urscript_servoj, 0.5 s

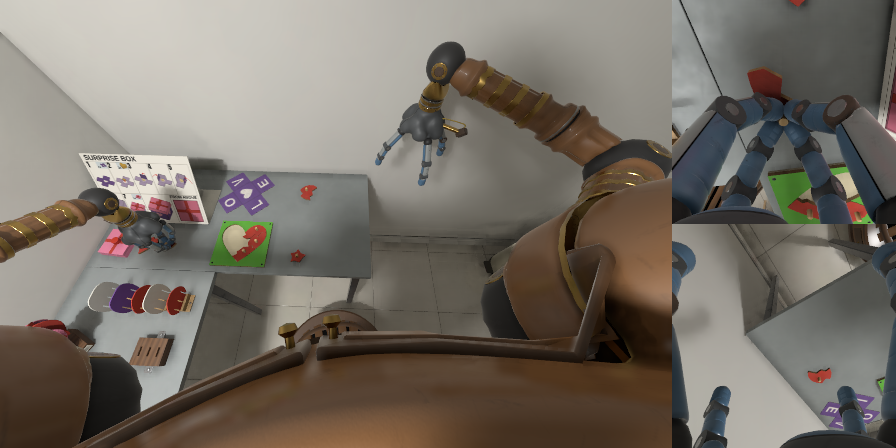R joints 67 79 -84 113 82 -99 -45, 611 -370 1129, 0 0 -100, 0 100 0, 195, tips 0 -110 179, 109 0 179, 0 109 179, -109 0 179. L joints 74 85 -121 91 83 -60 -140, 586 576 875, 0 0 -100, 94 35 0, 7, tips 0 13 179, 14 0 179, 0 -14 179, -13 0 179. Torso joints 459. Base. Camera 101 -12 1685, 47 -10 -88, -19 -98 0
servoj([1.1732, 1.3732, -1.4747, 1.9786, 1.4254, -1.7342, -0.7871]) # right
rq_move(0) # right
set_thumb([0.000, -0.110, 0.179]) # right
set_index([0.109, 0.000, 0.179]) # right
set_middle([0.000, 0.109, 0.179]) # right
set_ring([-0.109, 0.000, 0.179]) # right
servoj([1.2939, 1.4765, -2.1055, 1.5836, 1.4565, -1.0392, -2.4352]) # left
rq_move(245) # left
set_thumb([0.000, 0.013, 0.179]) # left
set_index([0.014, 0.000, 0.179]) # left
set_middle([0.000, -0.014, 0.179]) # left
set_ring([-0.013, 0.000, 0.179]) # left
set_torso([0.459])
set_base([0.000, 0.000, 0.0000])

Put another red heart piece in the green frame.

servoj([1.2628, 1.4574, -2.0693, 1.6537, 1.3949, -1.0876, -1.8959]) # left
rq_move(255) # left
set_thumb([0.000, 0.008, 0.176]) # left
set_index([0.006, 0.000, 0.175]) # left
set_middle([0.000, -0.005, 0.174]) # left
set_ring([-0.006, 0.000, 0.174]) # left
set_base([0.000, 0.000, -0.0001])
